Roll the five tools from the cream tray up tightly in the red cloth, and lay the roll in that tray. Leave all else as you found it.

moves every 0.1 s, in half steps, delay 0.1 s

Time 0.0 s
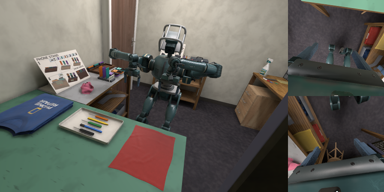C530 R483624510499600500590501457110e437580567 L549608455500600499410500543110e622565470

hold
R500498500 L500498500
R500490500e500490500 L500490500e500490500
R500480500e500480500 L500480500e500480500
R500470500e500468500 L500470500e500468500
R500462500e500462500 L500462500e500462500
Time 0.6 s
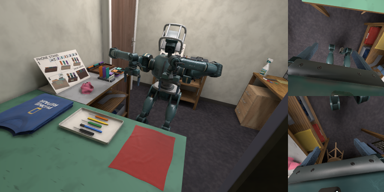C530 R483621510499600500590501457110e437578567 L549606455500600499410500543110e622563470

R500454500e500456500 L500454500e500456500
R500446500e500452500 L500446500e499454502
R500448500e501454498 L500448500e499454502
R500454500e500456500 L500454500e500456500
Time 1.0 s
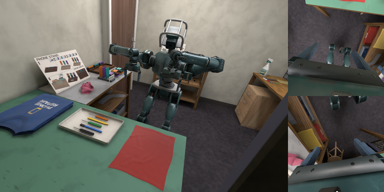C530 R483612510499600500590501457110e437569567 L549597455500600499410500543110e622554470

R500460500e500458500 L500458500e500456500
R500458500e500456500 L500458500e500458500
R500456500e500458500 L500458500e500458500
R500458500e500458500 L500458500e500458500
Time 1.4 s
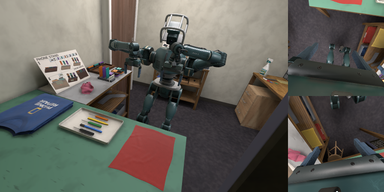C530 R483602510499600500590501457110e437559567 L549587455500600499410500543110e622545470

R500462500e500460500 L500460500e500458500
R500460500e500458500 L500458500e500458500
R500458500e500458500 L500458500e500458500
R500456500e500458500 L500458500e500458500
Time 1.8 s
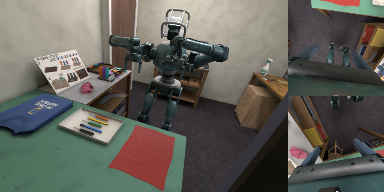C530 R483594510499600500590501457110e437551567 L549578455500600499410500543110e622536470

R500458500e500458500 L500460500e500458500
R500458500e500458500 L500458500e500458500
R500460500e500458500 L500460500e500460500
R500460500e500460500 L500458500e500460500
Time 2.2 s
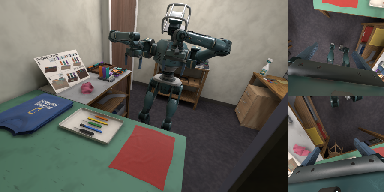C530 R483585510499600500590501457110e437542567 L549570455500600499410500543110e622527470

R500462500e500460500 L500462500e500460500
R500460500e500460500 L500458500e500460500
R500460500e500460500 L500460500e500460500
R500460500e500460500 L500460500e500460500
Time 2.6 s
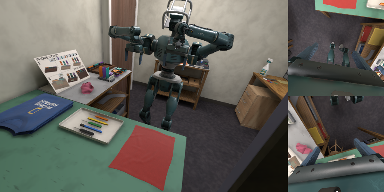C530 R483576510499600501590501457110e437533567 L549561455500600499410500543110e622518470

R500462500e500460500 L500462500e500460500
R500460500e500460500 L500462500e500460500
R500460500e500460500 L500462500e500460500
R500466500e500462500 L500466500e501462498
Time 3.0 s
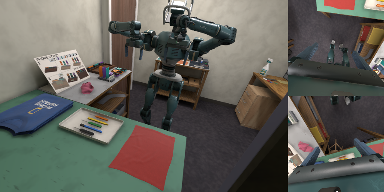C530 R483568510499600500590501457110e437525567 L549553455500600499410500543110e622510470

R500476500e498466499 L500474500e501466496
R500486500 L500484500e501478498
R500494500
hold
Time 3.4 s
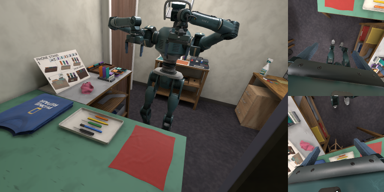C530 R483562510499600500590501457110e436518567 L549547455500600499410500543110e623503470

hold
hold
hold
B501500500
B507500501
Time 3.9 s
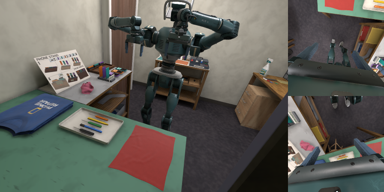C530 R483562510499600500590501457110e436518567 L549547455500600499410500543110e623503470

B518501503
B530501505
B540502507
B549502508
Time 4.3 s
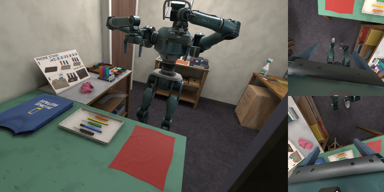C530 R481562501499600500591501458110e434518560 L547547447499600499409500542110e621503464

B557503509
B563503510
B567503511
B568503512
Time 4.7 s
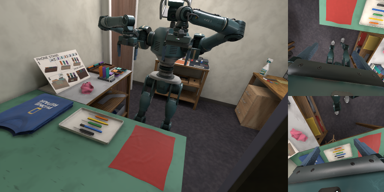C530 R473562476499600500592501460110e426518536 L541547424500600499408500539110e615503445

B569504512
B567504511
B563503510
L500500500 B556502509
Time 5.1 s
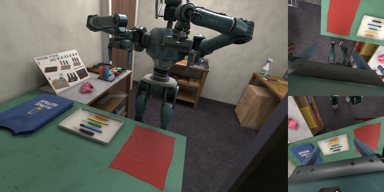C530 R466562446499600501593501463110e416518504 L536547397500600499407500536110e608503420

B549502508
B540502507
B530502506
B519501504
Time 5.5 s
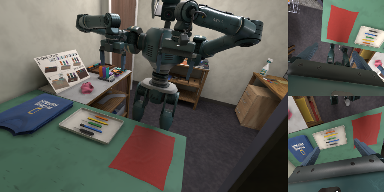C530 R461562426499600501594501466110e410518481 L532547378500600499406500534110e604503401

hold
hold
hold
hold
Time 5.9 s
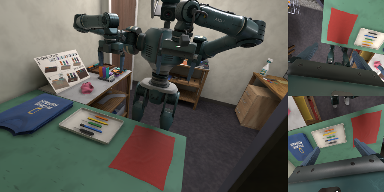C530 R461562423499600500594501466110e409518475 L532547375500600499406500534110e603503397

hold
hold
hold
hold
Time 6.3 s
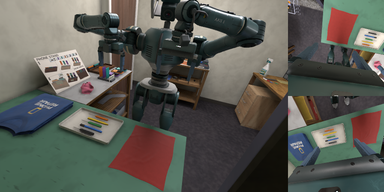C530 R461562423499600500594501466110e409518475 L532547375500600499406500534110e603503397

hold
L497504495497502501500
L495506490494502504500
L491512484492504506500
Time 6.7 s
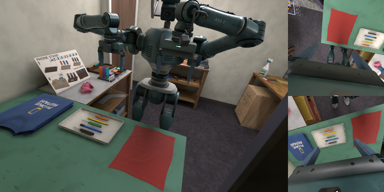C530 R461562423499600500594501466110e409518475 L532547374499600498406500534110e603503397

L485516476489508509500
L480520470484512511500
L477520463478514514500
L472520457473516516500
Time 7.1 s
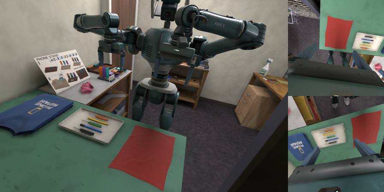C530 R461562423499600500594501466110e409518475 L528551369492599489409497540110e604505396

L467520453471520518500
L462518449468524519500
L458514450463528521500e513532492
L455508451457532521500e518538491
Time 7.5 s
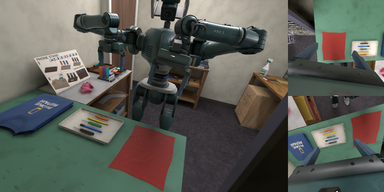C530 R461562423499600500594501466110e409518475 L521555359477593470416496555110e606510395

L454502455453536522500e519538494
L452494461451540521500e518536496
L452488467447542520500e522540497
L455482477442546516500e526544498
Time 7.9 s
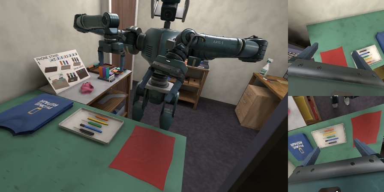C530 R461562423499600500594501466110e409518475 L511555350453574451434508575110e610517393

L460478487437548513500
L465476497434548509500
L473478506430548506500
L482484515426548500500
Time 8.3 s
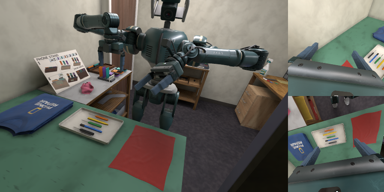C530 R461562423499600500594501466110e409518475 L503550348430544444460541582110e615526393

L490492522424546494500
L499502527422544488500
L506512534420542486500
L512524540420542481500
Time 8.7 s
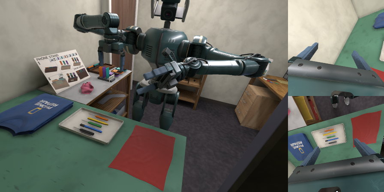C530 R461562423499600500594501466110e409518475 L502550353414520453489582555110e621533395

L516538546419540477500
L523552552418540473500
L525562559421542471500
L530574563424544470500
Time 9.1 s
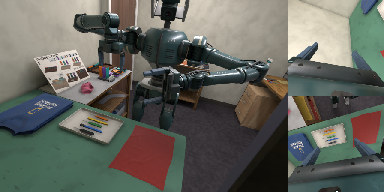C530 R461562423499600500594501466110e409518475 L506558363406514470515599500110e628540399

L535584565426546469500
L543592567429546468500e532518525
L547598567433546467500e528518524
L555602563437546466500e529518527
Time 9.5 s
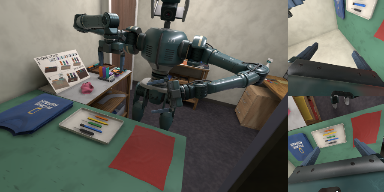C530 R461562423499600500594501466110e409518475 L514577377404527492527578444110e635544404

L561602558442548466500e524510523
L566600554448546468500e522506522
L570596549452546467500e522506522
L574592544456544468500e520510523
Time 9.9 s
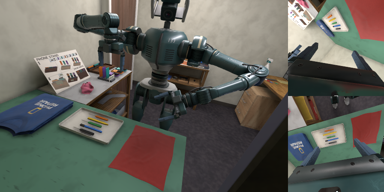C530 R461562423499600500594501466110e409518475 L527598389413549507516543411110e640547409

L574584537461542470500e518506521
L573578533468540470500e515504518
L570568525472538471500
L566560522475534475500
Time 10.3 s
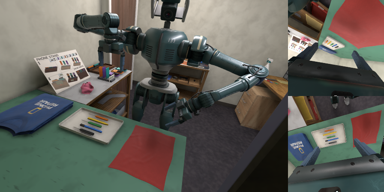C530 R461562423499600500594501466110e409518475 L542615397430570515494516401110e644548414

L561550518478530478500
L556542515481526481500
L547534511485522482500
L539528509490518486500
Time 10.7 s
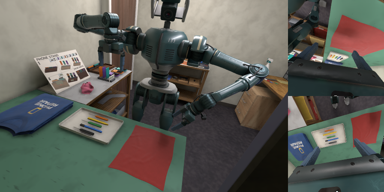C530 R461562423499600500594501466110e409518475 L555626400446582517474503403110e647548417

L528520505493514489500
L520512503496508492500
L509506503497504497500
L502502501
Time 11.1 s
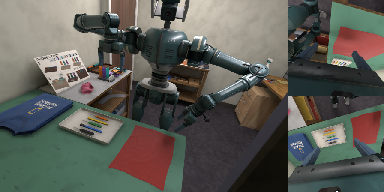C530 R461562423499600500594501466110e409518475 L560629401453587517466500406110e647547418

L500500500
hold
hold
R493538489500524500484 L500498500500500500460
R486576478500548500500 L500498500502500501460
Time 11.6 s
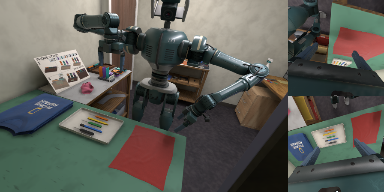C530 R461562423499600500594501466110e409518475 L560629401453587517466500406110e648547418

R483594475501560498500 L498500499502498501460
R483592475501560498500 L498500499500498500460
R485592476500560500500 L499500502500500500460
R485592476500560500500e503528486 L502500501500500500460
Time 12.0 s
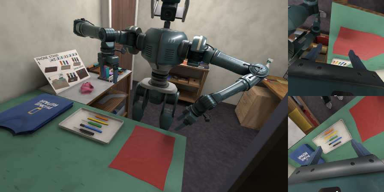C530 R457580418500600501574501433094e408525474 L560629401453586517467500406082e648547418

R484592473498560499500 L501502498500500500460
R484590473498560499500 L500500500500500500461
R483592475500560500500
R483592475500560500500
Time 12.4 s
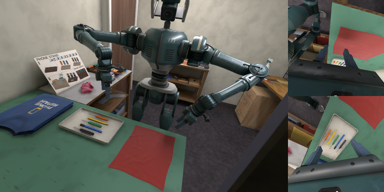C530 R454599413500600501539501408094e408532471 L560629401453586517467500406046e648547418

R483592475500560500500
R483592475500560500500
R485592476498560499500
R485584476498556499500
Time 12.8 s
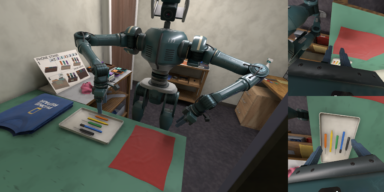C530 R450619408500600501496501400094e410541467 L560629401453586517467500406025e648547418

R491554484500536500500e511522485
R496520494500514500500
hold
hold
